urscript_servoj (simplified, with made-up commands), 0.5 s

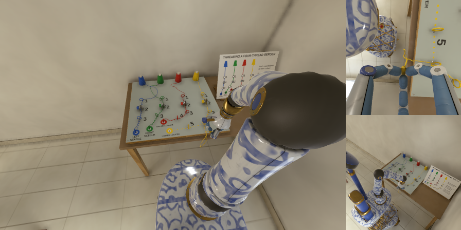R joints 43 2 15 132 10 51 -9, 328 -101 855, 0 17 -99, 90 -42 -8, 10, tips 0 -13 132, 11 7 133, -10 6 131. Torso joints 409. Base. Head -6 51. Camera 15 143 1427, 62 -7 -78, -11 -99 0
servoj([0.7438, 0.0386, 0.2582, 2.3117, 0.1787, 0.8840, -0.1648])
rq_move(237)
set_thumb([0.000, -0.013, 0.132])
set_index([0.011, 0.007, 0.133])
set_middle([-0.010, 0.006, 0.131])
set_torso([0.409])
set_base([0.000, 0.000, 0.0000])
set_head([-0.1133, 0.8975])

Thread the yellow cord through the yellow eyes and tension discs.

servoj([0.6059, 0.0352, 0.3688, 2.2794, 0.0226, 0.8338, -0.0462])
rq_move(242)
set_thumb([0.000, -0.012, 0.131])
set_index([0.010, 0.005, 0.132])
set_base([0.000, 0.000, -0.0002])
set_head([-0.1115, 0.8973])
